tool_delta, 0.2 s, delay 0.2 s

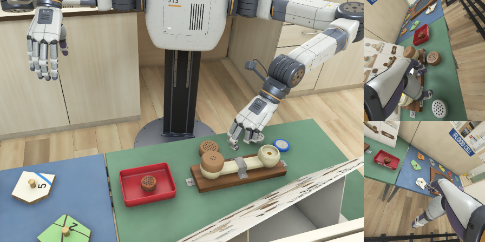R -297 478 759, 0 100 0, -2 0 -100, 96, tips 15 -12 123, 21 106 124, 4 106 125, -13 107 122, -28 104 102. L 206 654 681, 0 100 -1, 76 0 65, 54, tips 15 -13 124, 24 -81 125, 6 -82 125, -10 -40 66, -21 -39 59. Camera 701, 3 66 75, 100 -5 0

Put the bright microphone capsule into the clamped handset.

R500500500 L498542505500501501502t500501500i500500500m500499499r500500500l500500500
